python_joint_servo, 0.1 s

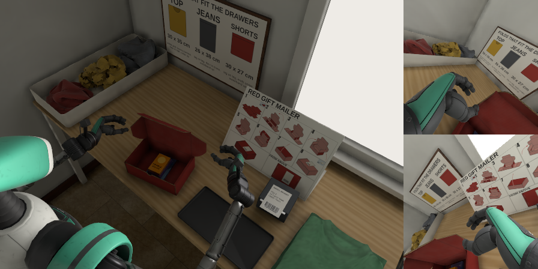R joints 20 28 3 94 75 -52 40, 596 -226 980, 25 93 -28, 95 -29 -14, 30, tips 15 24 125, 23 70 125, 7 69 125, -10 40 66, -22 39 59. L joints 5 29 -19 129 -13 -58 117, 531 157 981, 73 -56 -40, -60 -80 2, 30, tips 15 -24 124, 24 -69 125, 6 -69 125, -10 -40 66, -22 -39 60. Torso joints 273. Base. Camera -21 -493 1854, 57 31 -76, 49 -87 1
right.servo_j([0.341, 0.488, 0.059, 1.644, 1.305, -0.913, 0.705])
right.gripper.move(0.030)
right.move_thumb(0.015, 0.024, 0.125)
right.move_index(0.023, 0.070, 0.125)
right.move_middle(0.007, 0.069, 0.125)
right.move_ring(-0.010, 0.040, 0.066)
right.move_little(-0.022, 0.039, 0.059)
left.servo_j([0.088, 0.503, -0.338, 2.254, -0.234, -1.010, 2.050])
left.gripper.move(0.030)
left.move_thumb(0.015, -0.024, 0.124)
left.move_index(0.024, -0.069, 0.125)
left.move_middle(0.006, -0.069, 0.125)
left.move_ring(-0.010, -0.040, 0.066)
left.move_little(-0.022, -0.039, 0.060)
torso.move(0.273)
base.move(0.000, 0.000, 0.000)

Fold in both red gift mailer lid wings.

right.servo_j([0.364, 0.463, 0.012, 1.633, 1.263, -0.894, 0.726])
right.move_thumb(0.015, 0.025, 0.125)
right.move_ring(-0.010, 0.041, 0.065)
right.move_little(-0.021, 0.038, 0.059)
left.servo_j([0.097, 0.468, -0.354, 2.225, -0.276, -1.004, 2.064])
left.gripper.move(0.024)
left.move_thumb(0.015, -0.028, 0.125)
left.move_index(0.024, -0.065, 0.125)
left.move_middle(0.006, -0.064, 0.125)
left.move_little(-0.021, -0.039, 0.060)
